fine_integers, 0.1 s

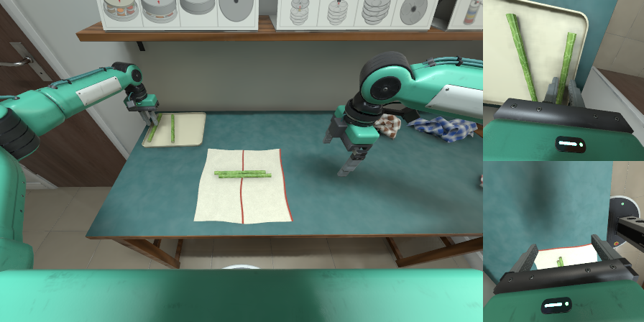R 446 -258 945, 0 0 -100, -100 -1 0, 110. L 748 395 823, 1 -1 -100, -3 100 -1, 22. Base. Head 0 50. Camera 132 0 1296, 64 0 -77, 0 -100 0
44558,-25779,94465,-22343,22040,-45,11000,74807,39505,82295,-490,31289,-135,2200,0,0,0,-16,8739

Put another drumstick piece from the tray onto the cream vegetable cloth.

44573,-25786,94455,-22345,22040,-43,11000,74818,39514,80979,-629,31287,-136,2200,11,7,1,-16,8713
